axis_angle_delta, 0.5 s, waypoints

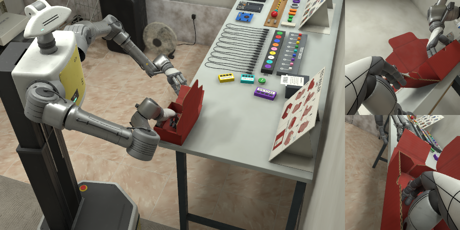R 463 155 839, 0 0 -100, 64 77 0, 48, tips 13 19 134, 25 83 135, 6 85 135, -11 85 131. L 495 409 856, 44 -60 -66, -38 54 -75, 56, tips 13 -15 134, 25 -86 135, 6 -88 135, -11 -88 131. Base. Camera 741 -1289 2240, -13 73 -67, 99 13 -4

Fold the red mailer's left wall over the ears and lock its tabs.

right position: -0.1 0.0 -0.7; rotation: 0.70 0.10 -0.70 0.5; gripper: 5.0; thumb: 0.0 0.0 0.0; index: 0.1 0.0 0.1; middle: 0.0 -0.1 0.0; ring: 0.0 0.0 0.0
left position: 1.9 -1.0 1.8; rotation: 0.09 0.08 -0.99 18.5; gripper: 5.5; thumb: 0.0 0.0 0.0; index: 0.1 0.0 0.0; middle: 0.0 0.0 0.0; ring: 0.0 0.0 0.0
base: 0.0 0.0 0.0
